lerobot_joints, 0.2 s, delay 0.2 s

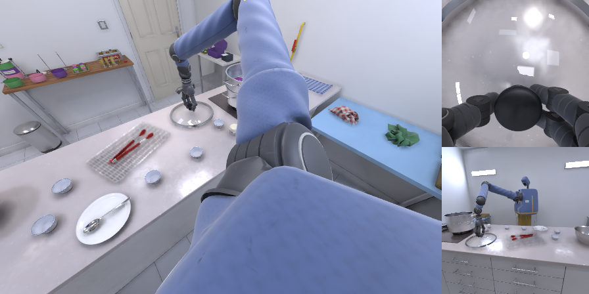R joints -50 120 18 81 -57 23 127, 709 -787 67, 0 -1 -100, 93 -37 0, 32, tips 0 -29 177, 15 25 179, -15 26 178. Torso joints 751. Base. Head -62 48. Camera 92 -79 664, 31 -59 -75, -88 -47 0
{"j1.pos": -49.7, "j2.pos": 120.1, "j3.pos": 18.0, "j4.pos": 80.7, "j5.pos": -57.3, "j6.pos": 23.4, "j7.pos": 127.1, "grip.pos": 21, "thumb_x.pos": 0.0, "thumb_y.pos": -29.0, "thumb_z.pos": 177.5, "index_x.pos": 15.2, "index_y.pos": 25.5, "index_z.pos": 178.7, "middle_x.pos": -15.2, "middle_y.pos": 26.4, "middle_z.pos": 178.2, "t1.pos": 750.9, "forward.pos": 0.0, "left.pos": 0.0, "turn_left.pos": 0.0, "pan.pos": -62.1, "tilt.pos": 48.1}

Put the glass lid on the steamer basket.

{"j1.pos": -49.9, "j2.pos": 120.2, "j3.pos": 18.0, "j4.pos": 80.6, "j5.pos": -57.3, "j6.pos": 23.5, "j7.pos": 127.1, "grip.pos": 10, "thumb_x.pos": 0.0, "thumb_y.pos": -14.3, "thumb_z.pos": 172.9, "index_x.pos": 15.2, "index_y.pos": 16.2, "index_z.pos": 176.3, "middle_x.pos": -15.2, "middle_y.pos": 17.8, "middle_z.pos": 176.3, "t1.pos": 750.8, "forward.pos": 0.0, "left.pos": 0.0, "turn_left.pos": 0.0, "pan.pos": -62.0, "tilt.pos": 48.1}
